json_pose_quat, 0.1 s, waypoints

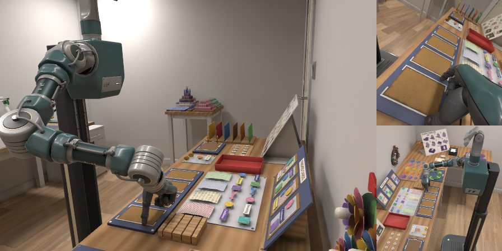R 411 -291 20, -20 2 -98, 6 100 1, 56, tips 15 -2 124, 15 96 125, 7 43 74, -10 40 66, -22 39 59. Base. Camera 740 -919 420, -31 93 -21, 95 31 -4
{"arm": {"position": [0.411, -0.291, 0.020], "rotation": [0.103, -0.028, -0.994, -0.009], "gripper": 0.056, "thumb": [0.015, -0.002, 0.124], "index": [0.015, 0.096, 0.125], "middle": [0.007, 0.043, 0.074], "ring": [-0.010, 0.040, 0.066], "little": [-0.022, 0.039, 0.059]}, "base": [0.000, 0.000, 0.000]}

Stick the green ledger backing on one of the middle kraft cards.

{"arm": {"position": [0.414, -0.281, 0.049], "rotation": [0.103, -0.029, -0.994, -0.002], "gripper": 0.034, "thumb": [0.015, 0.014, 0.125], "index": [0.015, 0.080, 0.126], "ring": [-0.010, 0.040, 0.064], "little": [-0.021, 0.039, 0.059]}, "base": [-0.001, 0.000, -0.001]}
